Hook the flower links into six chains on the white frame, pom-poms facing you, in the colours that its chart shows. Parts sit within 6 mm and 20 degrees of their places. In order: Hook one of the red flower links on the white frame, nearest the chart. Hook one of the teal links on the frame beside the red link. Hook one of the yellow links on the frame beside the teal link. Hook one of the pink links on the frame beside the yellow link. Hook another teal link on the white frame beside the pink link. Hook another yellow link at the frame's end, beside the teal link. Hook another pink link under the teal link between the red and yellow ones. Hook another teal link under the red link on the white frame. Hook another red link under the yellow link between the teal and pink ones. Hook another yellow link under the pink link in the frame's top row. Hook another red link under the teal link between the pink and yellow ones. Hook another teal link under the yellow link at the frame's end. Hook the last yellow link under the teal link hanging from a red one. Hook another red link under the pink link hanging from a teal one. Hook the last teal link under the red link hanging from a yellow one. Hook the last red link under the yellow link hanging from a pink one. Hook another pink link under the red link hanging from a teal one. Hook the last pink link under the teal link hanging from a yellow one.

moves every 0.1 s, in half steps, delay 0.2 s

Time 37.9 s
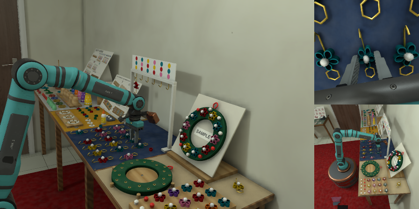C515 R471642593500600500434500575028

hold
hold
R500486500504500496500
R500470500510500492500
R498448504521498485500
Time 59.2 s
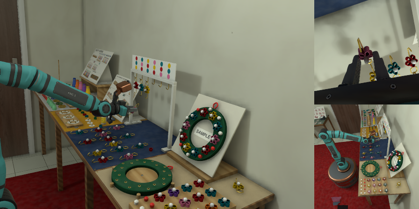C515 R471595612570509571430489570026

R534430487523508463500
R532434487523508463500
R530440489523512463500
R528444491523512463500
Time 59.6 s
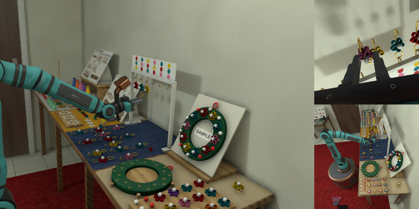C515 R478581609571482568431494572026

R528448493521514463500
R528454495521516463500
R526462497521518465500
R524468501519516467500
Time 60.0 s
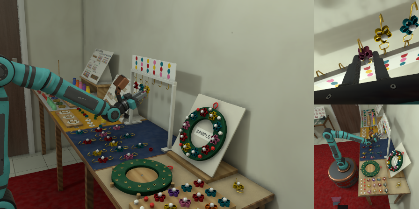C515 R484570607569456558436499577026

R522480505515514474500
R520490507511510482500
R512496506506506490500
hold
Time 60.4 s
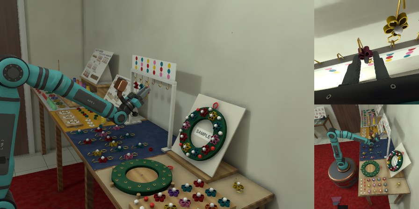C515 R488565607564438545444502583026

hold
hold
hold
hold
